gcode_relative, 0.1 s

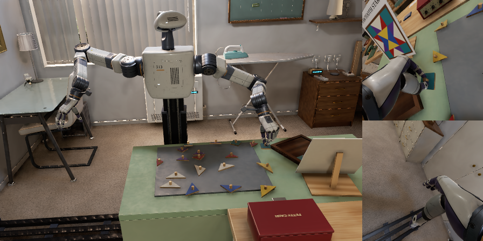R 320 -519 1021, 0 0 -100, 77 -64 0, 96, tips 15 -12 123, 21 106 124, 4 106 125, -13 107 122, -28 104 102. L 400 500 932, 1 0 -100, -91 -42 0, 1, tips 15 -35 124, 16 -58 126, 7 -44 71, -10 -41 63, -21 -39 57. Base. Camera 1745 164 1684, -91 -6 -42, -4 100 -4

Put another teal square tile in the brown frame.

T2 G91 G1 X-10.1 Y16.8 Z0.0 A-0.1 B-0.1 C4.2 S0.0
